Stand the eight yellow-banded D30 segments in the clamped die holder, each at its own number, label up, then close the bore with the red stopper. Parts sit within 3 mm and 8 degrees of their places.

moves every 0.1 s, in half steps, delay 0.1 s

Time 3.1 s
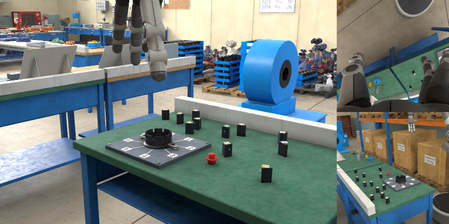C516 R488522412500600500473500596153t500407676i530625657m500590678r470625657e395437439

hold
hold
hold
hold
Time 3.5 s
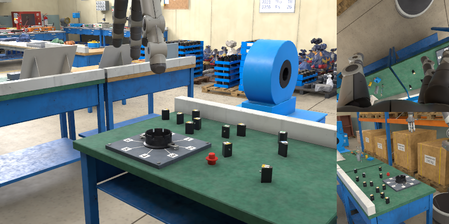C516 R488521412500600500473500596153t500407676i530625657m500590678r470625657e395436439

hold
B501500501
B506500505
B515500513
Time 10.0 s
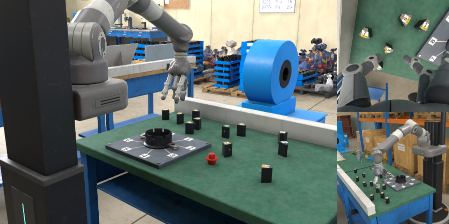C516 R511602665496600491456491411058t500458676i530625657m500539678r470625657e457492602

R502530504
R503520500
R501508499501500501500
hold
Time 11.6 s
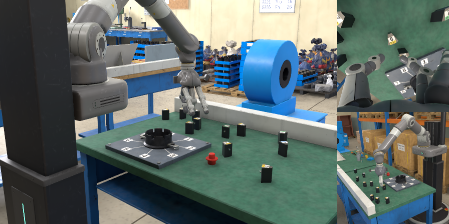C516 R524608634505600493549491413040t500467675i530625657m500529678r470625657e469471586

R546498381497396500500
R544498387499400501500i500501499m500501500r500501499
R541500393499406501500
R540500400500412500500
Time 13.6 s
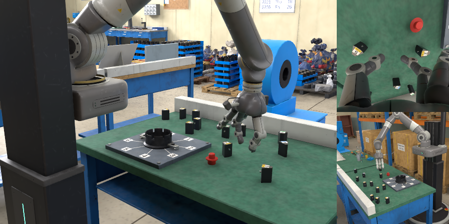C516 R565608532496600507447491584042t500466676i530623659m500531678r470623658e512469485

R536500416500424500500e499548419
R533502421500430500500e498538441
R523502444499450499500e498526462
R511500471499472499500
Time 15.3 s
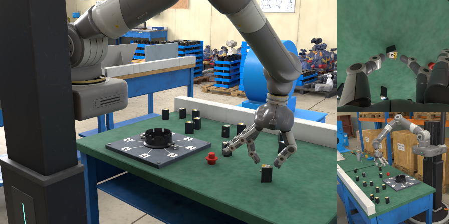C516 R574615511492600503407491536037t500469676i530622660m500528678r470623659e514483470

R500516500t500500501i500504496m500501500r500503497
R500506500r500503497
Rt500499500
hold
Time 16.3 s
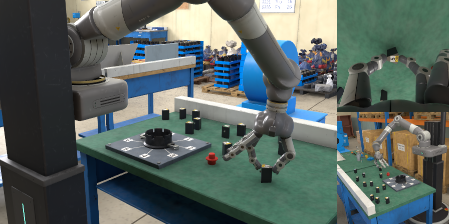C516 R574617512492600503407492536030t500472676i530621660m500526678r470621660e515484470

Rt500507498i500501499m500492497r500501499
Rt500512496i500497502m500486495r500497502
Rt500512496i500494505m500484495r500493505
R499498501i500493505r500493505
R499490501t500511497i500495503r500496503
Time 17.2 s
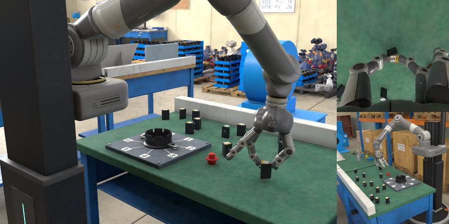C516 R573610512492600503407492536027t500474676i530606671m500524677r470606671e511476471

R432430554500482500500i500495502r500503498
R410458569500478500500
R399480580500476503500
R393494586500474503500i500495502
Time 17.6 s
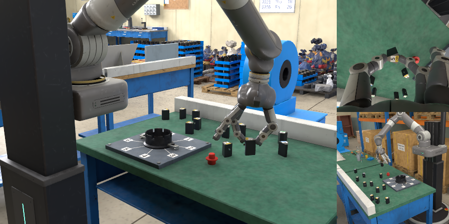C516 R556597525492600502403492522027t500474676i530600674m500524677r470605673e504464476

R395498585501474501500e492474534
R393498583501474501500e497480535
R393498583500472503500e500482544
R393498583500472503500e504484551
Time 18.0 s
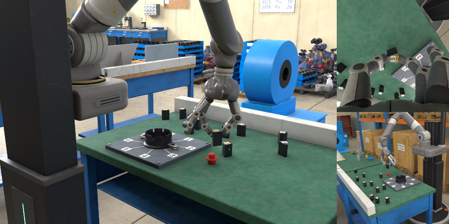C516 R533597543492600500400492502027t500474676i530596676m500524677r470605672e502458485

R395498585501474501500e507486556
R393498583501474501500e509490563
R393498583501474501500e509496569
R395498585501474501500e510500576
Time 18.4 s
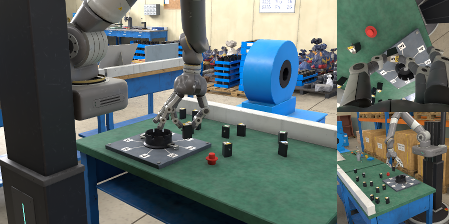C516 R509597562492600498402492482027t500474676i530596676m500524677r470605672e504455500

R398498585501474501500e513504582
R407498575500476503500e512508577
R422500561501480501500e509510566
R449500540501488501500
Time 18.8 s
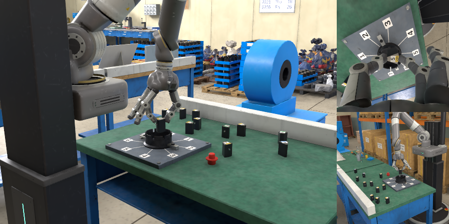C516 R488597579492600496407491464027t500474676i530596676m500524677r470605672e506456517

R474500519501494501500
R492508506
R497514500
R500510500
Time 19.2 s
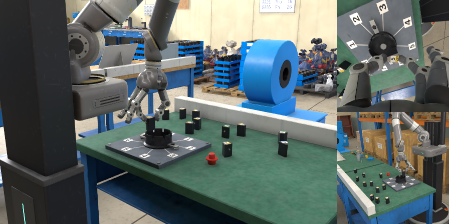C516 R482599583492600496409491460027t500474676i530596676m500524677r470605672e507457522

hold
R501500499
hold
hold
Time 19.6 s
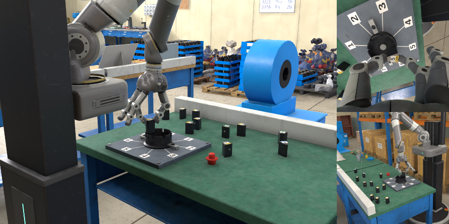C516 R482600583492600496409491460027t500474676i530596676m500524677r470605672e507458522

hold
R500498500
R503502500499500501500
R504506501499502501500
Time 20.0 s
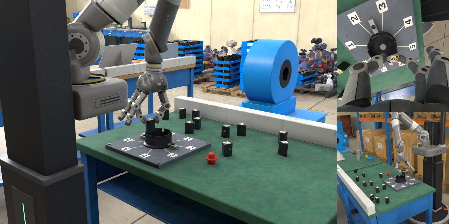C516 R482600583492600496409491460027t500474676i530596676m500524677r470605672e508458522

R503508500
R500508500
R499508499
R500508500
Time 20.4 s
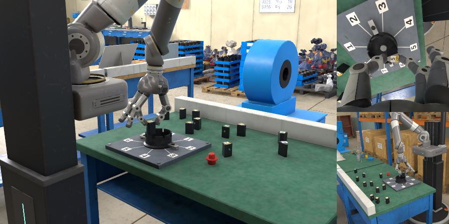C516 R483602583491600496409490461027t500474676i530596676m500524677r470605672e509460523

R500508500
R499508499
R499508499
R500508500
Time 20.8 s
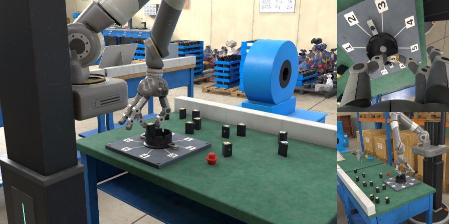C516 R483605583491600496409490460027t500474676i530596676m500524677r470605672e510461525

R500508500
R500508500
R499508499
R500508500
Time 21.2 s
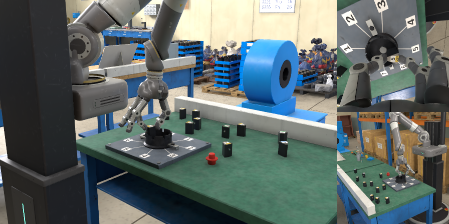C516 R483607583491600496409490460027t500474676i530596676m500524677r470605672e511462526

R500508500
R500508500
R500508500
R500508500
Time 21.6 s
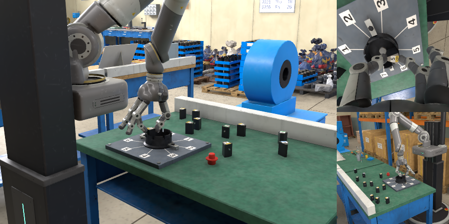C516 R483609583491600496409490460027t500474676i530596676m500524677r470605672e512464528

R500508500
R500506500
R500502500
R500500500
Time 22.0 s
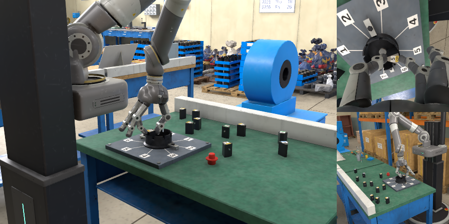C516 R483611583491600496409490460027t500474676i530596676m500524677r470605672e512465529

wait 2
R499500499t500505498m500492497r500501499
Rt500499500m500499500r500501500
Rt500499500m500501500
Rt500498500m500502500r500502499
Rm500502500r500501500
Rt500499500i500502499r500501500
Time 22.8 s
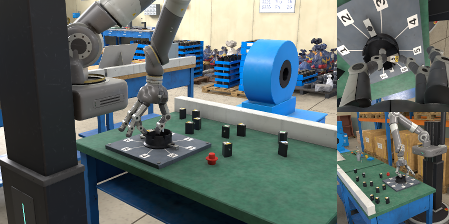C516 R482611583491600496409490460032t500471676i530596676m500526678r470606671e512465529

R499498501t500499500
R499488501
R500476500r500501499
R502460507
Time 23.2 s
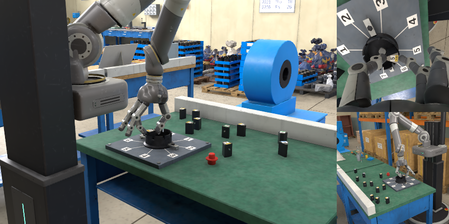C516 R482609583491600496409490460033t500471676i530597675m500527678r470606672e511463527

R502450521i500513493r500510493e487482479
R507462554500498500500i500520488m500501500r500514490
R514482587500494500500t500496500i500519488m500505500r500513490
R514496616499494501500i500514490r500509492
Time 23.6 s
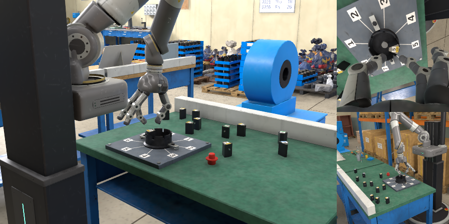C516 R483600591492600496409491459034t500470676i530612666m500527678r470617664e510462529

R516502631500494500500i500508493r500506495
R516502634500494500500t500498500i500505496e509554589
R518500633501494499500r500502498e502554588
R519500634501494499500e494554588
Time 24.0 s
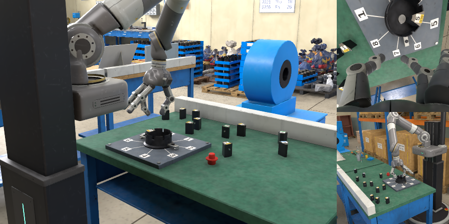C516 R487600619491599495411489455042t500467676i530624658m500532678r470625657e512474549

R518500635501494499500r500501499e485554588
R518500635503494497500r500504496e477558591
R519500634503494497500
R516500625503494497500
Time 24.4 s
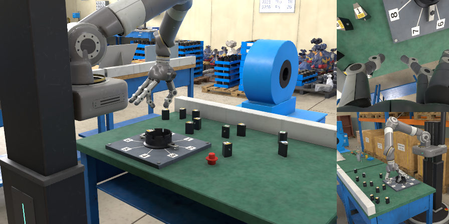C516 R491601649491599494414490451042t500466676i530624657m500532678r470622659e507488569

R516500617503494497500
R514500604503494497500
R514500590503496497500
R513504576503496497500
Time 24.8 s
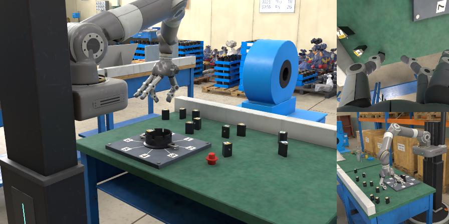C516 R493601674492599494416490447042t500466676i530624657m500532678r470622659e496501587

R510512551
R505526527
R505536510
R503538503
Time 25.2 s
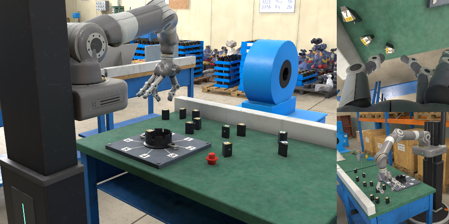C516 R495605683492600494417490446042t500466676i530624657m500532678r470622659e490510593

R500524500
R500508500
hold
hold
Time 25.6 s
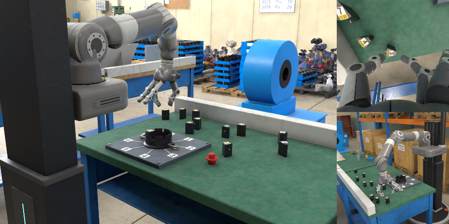C516 R495609684493600495417491446042t500466676i530624657m500532678r470622659e490511593

R500500500
hold
R501502499
R504512498501500501500
R506522500t500501500r500503497
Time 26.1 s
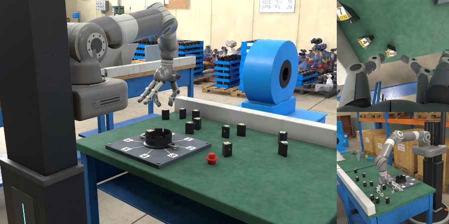C516 R496611683492600495417491446042t500466676i530624657m500532678r470622659e490512593

R504532501t500504499i500499501m500494499r500502498
R500534500t500501500i500500499m500500501r500503497e504528501
R499526499t500505499i500499501m500494499r500502498e504518498
R501514499t500501500i500501499m500499500r500504497e500506500
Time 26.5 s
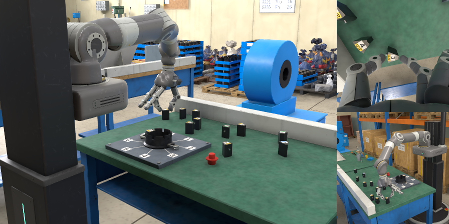C516 R496617683492600495417491446038t500469676i530622660m500529678r470621661e491517593

Ri500504496m500500501r500505496e500502500
Ri500503497m500502501r500504497
Ri500503497
hold
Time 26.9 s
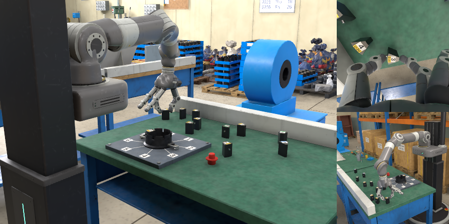C516 R496617683492600495417491446036t500469675i530622659m500529678r470624657e491517594

Rt500504501i500502498m500494500
hold
Rt500505500m500494499
Rt500501499i500503497m500497499
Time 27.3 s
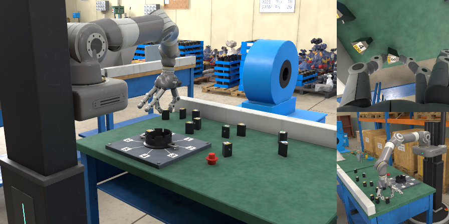C516 R496617683492600495417491446030t500473676i530621660m500525679r470625657e491517593

Rt500504498i500502498m500492497r500497502
Rt500508497i500498501m500485495r500493506
R500496500t500511497i500495504m500482494r500492506
R500488500t500511497i500493505r500492506
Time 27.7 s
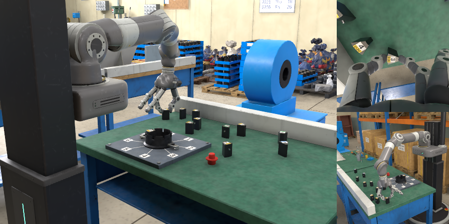C516 R496617683492600495417491446027t500473676i530615665m500523678r470619662e491517593

R500472497500502500500t500512496i500495504r500492506
R500442492500504500500i500497502r500492505
R499418477500510500500r500492505
R499414452500522500500r500492505
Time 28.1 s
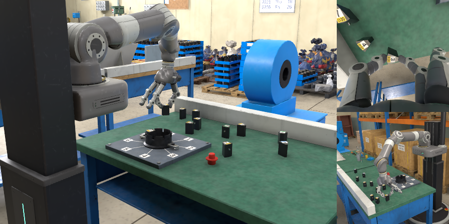C516 R496606681493600496414491449027t500473675i530607671m500523678r470609668e493507590

R498426429500532500500i500501499r500492505e551410432
R498448412499540501500r500492504
R497470401499546501500r500492504
R497486390499552501500r500493503
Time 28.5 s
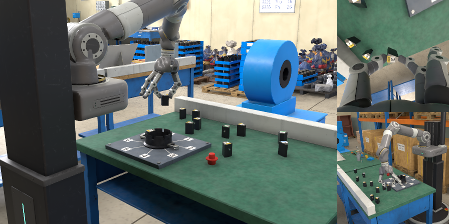C516 R495595663492600499403492476027t500473675i530603673m500523678r470599674e504488573

R495492380499556501500
R495496377500556503500
R495498377500558503500e516440408
R495498377497558503500
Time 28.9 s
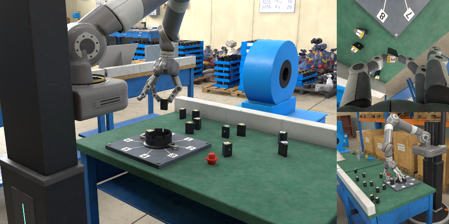C516 R495594637492600503402492520027t500473675i530603674m500523678r470595676e509472552

R495498377497556503500
R494498378499556501500
R495498377499558501500
R495498377499558501500
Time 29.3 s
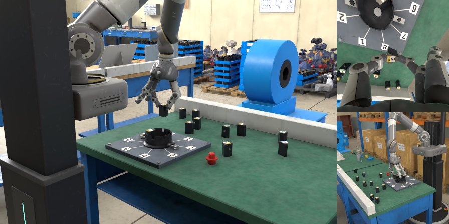C516 R494594610493600506420491560027t500473675i530603674m500523678r470595676e504457534

R495498377499558501500e456444430
R496498386499554501500e453452439
R496500400499546501500e452458452
R497502425497534500500e462472470
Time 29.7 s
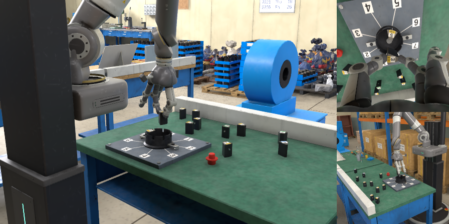C516 R493594585496600509451490587027t500473675i530603674m500523678r470595676e493446520

R497504456497520500500e480486486
R500512483499508501500
R501526496
R501528499
